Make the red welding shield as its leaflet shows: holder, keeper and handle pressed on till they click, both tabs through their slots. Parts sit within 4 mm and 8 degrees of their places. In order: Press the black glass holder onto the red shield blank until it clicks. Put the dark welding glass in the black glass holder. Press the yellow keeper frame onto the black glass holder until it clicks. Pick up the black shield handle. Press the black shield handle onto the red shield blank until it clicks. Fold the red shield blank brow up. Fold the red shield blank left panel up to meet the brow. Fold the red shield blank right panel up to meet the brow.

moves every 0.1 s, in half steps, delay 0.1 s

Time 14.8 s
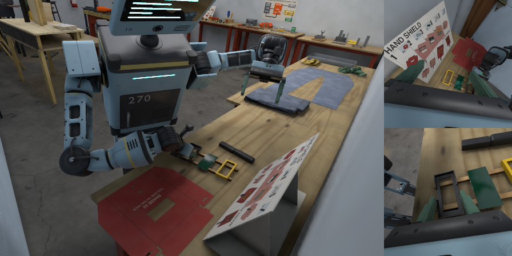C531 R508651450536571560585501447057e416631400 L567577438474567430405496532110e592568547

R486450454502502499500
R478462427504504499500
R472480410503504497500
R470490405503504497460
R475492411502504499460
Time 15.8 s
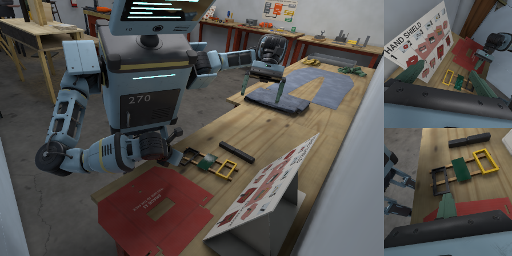C531 R500641425540569560583501444000e403624393 L567577438474567430405496532110e593568547

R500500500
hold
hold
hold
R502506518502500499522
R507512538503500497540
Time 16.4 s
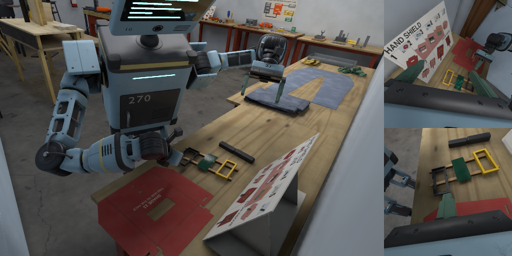C531 R500642425540569560583501444000e403624393 L567577438474567430405496532110e592568547

R508518552505500496540
R510518558505500496540
R510518556505500496540
R507514544503500497530
R505508526501500497500
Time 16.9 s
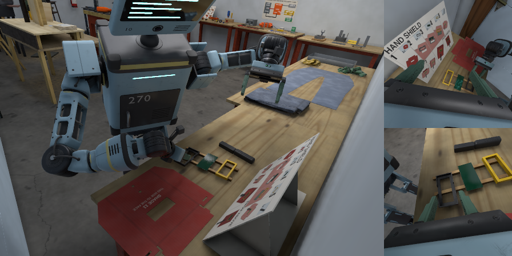C531 R502646439542565563583501444066e405630398 L567577438474567430405496532110e593568547

hold
hold
hold
hold
R502510506
R506518511
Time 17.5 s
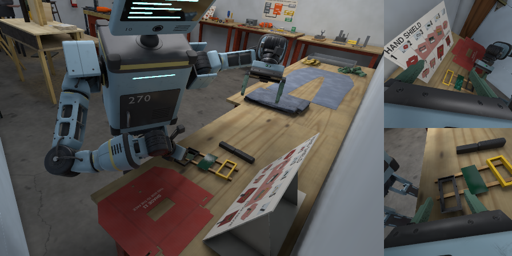C531 R503648441543564563583500444075e405631399 L567577438474567430405496532110e592568547

R507526512
R505530509500498500500
R504528505
R501522502
hold
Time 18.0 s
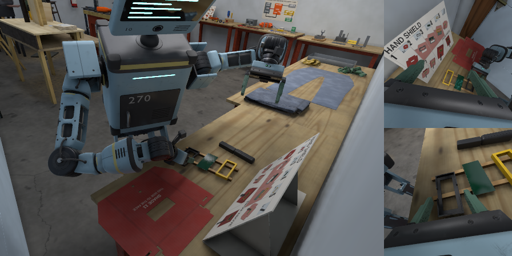C531 R504655443542564564583500445075e406634402 L567577438474567430405496532110e592568547

R500504500
hold
R500500500500500500460
R500500500500500500460
R500500500500500500460
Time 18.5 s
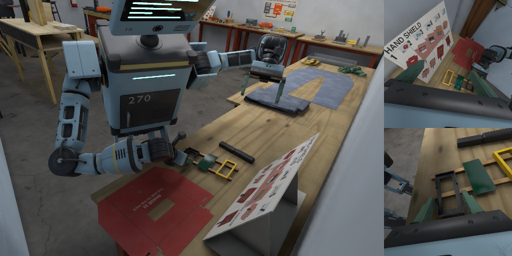C531 R504655443542564564583500445058e406634402 L567577438474567430405496532110e592568547

R500500500500500500490
R500500500500500500490
R500500500500500500490
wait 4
R500482500
R499462496
R493450475500502500500
R486450448
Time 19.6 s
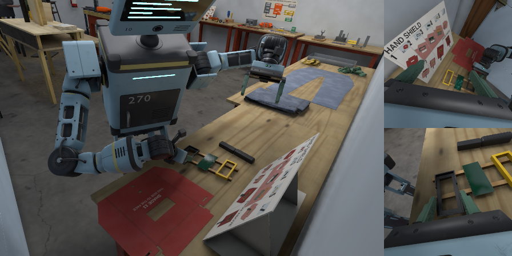C531 R504650443542564564583500445057e406631399 L567577438474567430405496532110e592568547

R478464421500502500500
R474482405500502500500
R472492398500504500500
R472496398
R471502396500502500500
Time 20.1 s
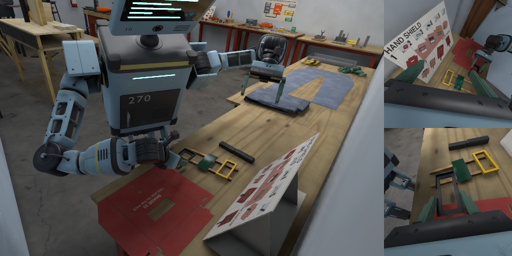C531 R497643419544564562581500442057e397624394 L567577438474567430405496532110e592568547

R472508398500504500500
R470514400
R471518402501504502500
R474522403
R476522409500504500500
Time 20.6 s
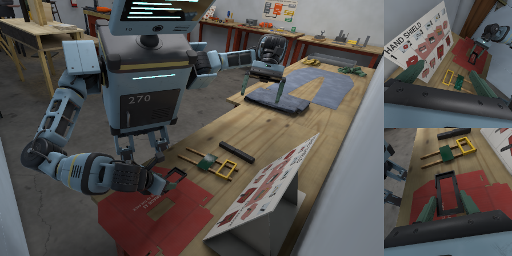C531 R489646391546564561580500439057e395620391 L567577438474567430405496532110e592568547

R481518428
R484514450498502501500
R493508475
hold
hold
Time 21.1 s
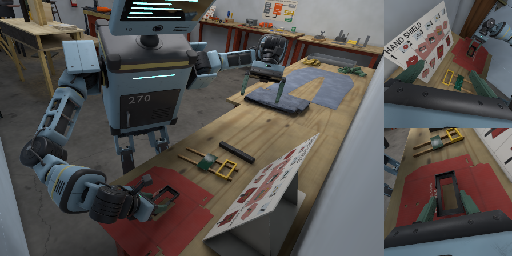C531 R484649377548564560579500438057e396618389 L567577438474567430405496532110e592568547

hold
hold
R499518498
R499534496
R499538498
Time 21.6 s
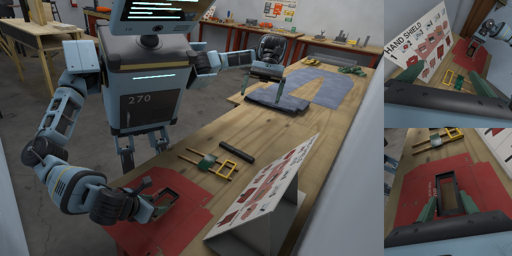C531 R484653377547564560579500438057e397619390 L567577438474567430405496532110e592568547

R500530500497500499500
R500518500
hold
hold
R500506500
R500512500
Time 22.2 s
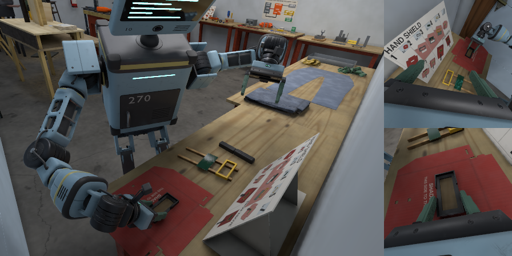C531 R484657377548565560579499438057e397620391 L567577438474567430405496532110e592568547

R500518500
R500524500
hold
hold
hold
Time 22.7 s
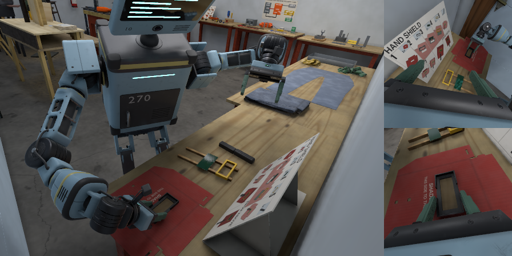C531 R484657377548564560579499438057e398620391 L566577438474567430405496532110e592568547

R500512500
R500502500498502501517
R500500500
R500500500498500501500
hold
R500496500
